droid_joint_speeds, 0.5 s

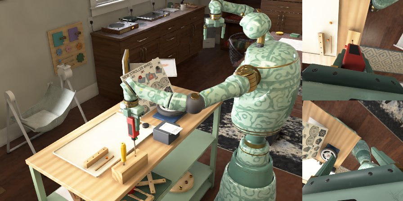R joints 141 54 -108 100 -110 133 -135, 408 -300 449, 0 0 -100, -74 -67 0, 110. L joints 80 68 -60 61 123 -127 -63, 463 597 247, -1 0 -100, -99 15 1, 42. Torso joints 387. Base. Camera -261 1604 1050, 46 -75 -47, -86 -51 -3

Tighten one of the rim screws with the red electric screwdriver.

[0.00, 0.00, 0.00, 0.00, 0.00, 0.00, 0.00, 0.00, 0.24, -0.01, -0.15, 0.44, 0.40, -0.33, 0.71, 0.71, 0.000, 0.000, 0.000, 0.000]
